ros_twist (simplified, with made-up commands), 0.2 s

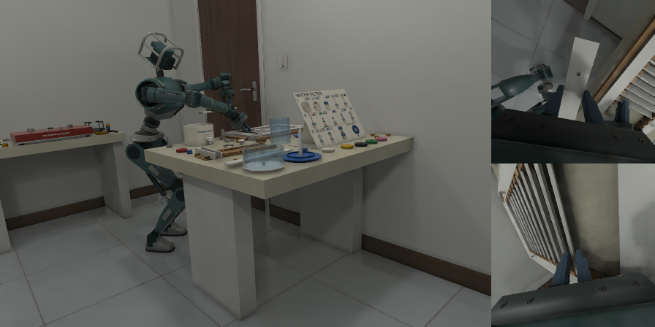R 566 37 769, 46 54 -71, -46 -54 -71, 13. L 400 201 912, 0 0 -100, 91 -42 0, 35. Base. Camera 944 -2128 1055, -18 96 -22, 98 17 -6

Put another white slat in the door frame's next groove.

right_twist: {linear: {x: 0.000, y: 0.000, z: 0.000}, angular: {x: 0.00, y: 0.00, z: 0.00}}
right_gripper: {position: 0.020}
left_twist: {linear: {x: 0.000, y: 0.000, z: 0.000}, angular: {x: 0.00, y: 0.00, z: 0.00}}
left_gripper: {position: 0.000}
cmd_vel: {linear: {x: 0.000, y: 0.000}, angular: {z: 0.00}}
